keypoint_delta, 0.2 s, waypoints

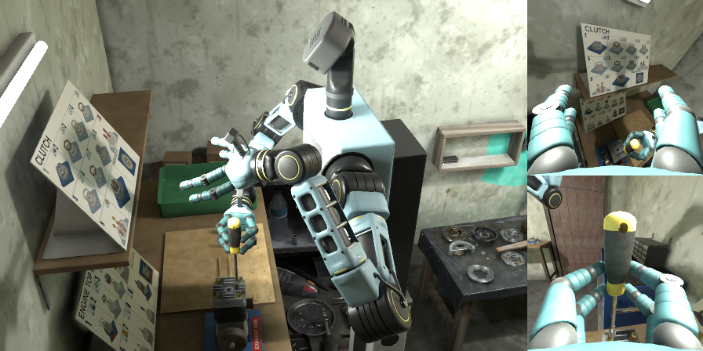R -101 928 1091, -6 4 -100, -100 -8 6, 23, tips 19 -18 128, 19 22 131, -19 18 131, -19 -17 130. L -136 610 954, -82 32 47, 41 -23 88, 112, tips 19 66 131, 19 -66 131, -19 -66 131, -19 66 131. Base. Camera 1305, -2 55 83, 100 3 0

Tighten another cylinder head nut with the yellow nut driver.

R449499518548501512576503496t499525487i501457471m502467482r502532483 L500500501500501499500501499 B500500500
